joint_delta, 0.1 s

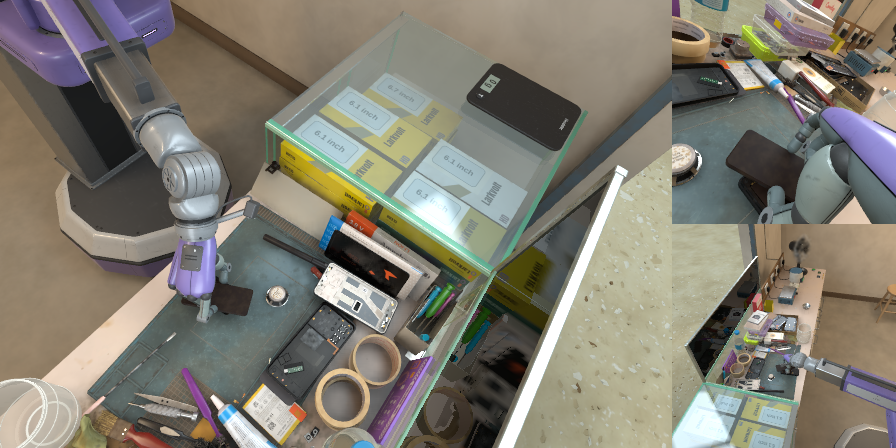R joints 17 86 113 -25 -54 59, 717 -247 798, 18 7 -98, 45 -89 2, 20, tips 17 19 106, 17 76 105, 7 32 73, -8 29 67, -16 31 59. Torso joints 529. Camera 955 -372 1498, -20 47 -86, 80 59 13

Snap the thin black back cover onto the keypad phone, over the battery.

R479499493431445635485t500504499i501495499m500500501r500500498l501500501
